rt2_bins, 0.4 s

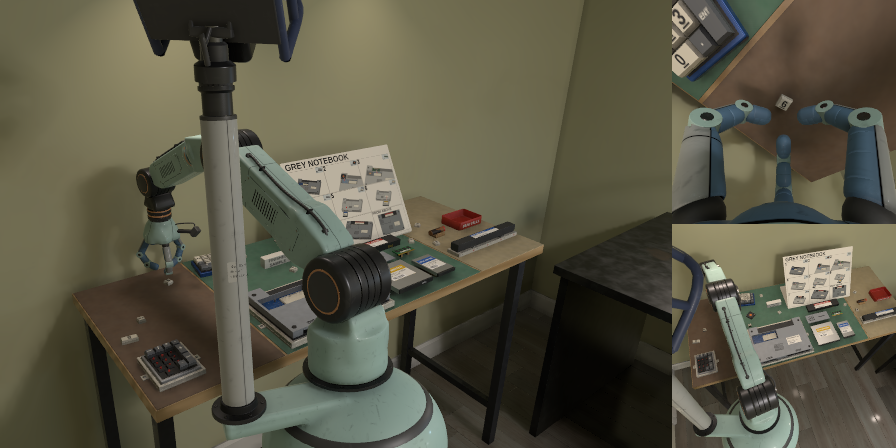R 577 285 895, 0 0 -100, -63 78 0, 33, tips 0 -24 133, 21 12 133, -22 12 133. Base. Camera -849 326 1617, 86 -32 -39, -33 -94 3

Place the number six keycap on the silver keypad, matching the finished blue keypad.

0 126 126 117 128 128 128 195 128 128 128 128 128 128 128 128 128 128 128 128
